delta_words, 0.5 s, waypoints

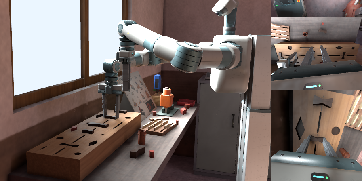R -119 427 1711, 0 100 0, 95 0 -30, 55. L -36 240 1480, 0 100 0, -15 0 -99, 33. Base. Camera 528, 0 17 99, 100 -2 0

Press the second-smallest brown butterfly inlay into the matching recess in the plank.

R right 1 away 1 tipaway 0 close 10 L down 1 tipaway 0 B500500500
